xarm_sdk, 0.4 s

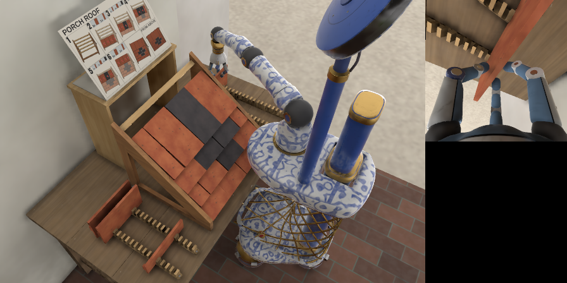R 624 -329 843, 0 1 -100, 100 -2 0, 30, tips 0 -23 146, 20 12 147, -20 11 147. Base. Camera -187 1008 2173, 34 -53 -78, -85 -53 -1
arm.set_servo_cartesian([624.5, -328.5, 843.4, -179.8, -0.3, 89.0])
arm.set_gripper_position(179)
arm.move_thumb(0.0, -22.7, 146.3)
arm.move_index(20.1, 11.6, 146.6)
arm.move_middle(-19.9, 11.4, 146.7)
base.move(0.0, 0.0, 0.0)

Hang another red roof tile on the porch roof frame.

arm.set_servo_cartesian([624.7, -328.8, 838.4, -179.9, -0.3, 89.0])
arm.set_gripper_position(93)
arm.move_thumb(0.0, -16.0, 146.3)
arm.move_index(13.7, 7.2, 146.7)
arm.move_middle(-12.3, 7.6, 146.8)
